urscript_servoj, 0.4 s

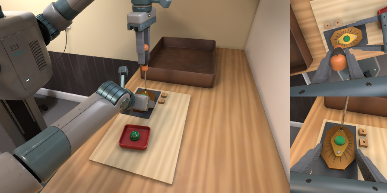R joints 77 51 -80 115 -81 44 -21, 583 -68 829, 16 76 -63, 98 -20 0, 88. L joints 124 12 -109 85 -56 84 48, 593 -2 988, 0 1 -100, -32 -95 -1, 32. Torso joints 523. Base. Camera 674 -622 1256, -10 81 -58, 99 11 -2
servoj([1.3523, 0.8837, -1.4019, 2.0100, -1.4134, 0.7729, -0.3702]) # right
rq_move(81) # right
servoj([2.1702, 0.2014, -1.9000, 1.4922, -0.9740, 1.4580, 0.8352]) # left
rq_move(191) # left
set_torso([0.523])
set_base([0.000, 0.000, 0.0000])

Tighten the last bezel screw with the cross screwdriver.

servoj([1.3524, 0.8831, -1.4022, 2.0092, -1.4129, 0.7740, -0.3709]) # right
rq_move(101) # right
servoj([2.0574, 0.2340, -1.7349, 1.4919, -1.0999, 1.5696, -0.1492]) # left
rq_move(255) # left
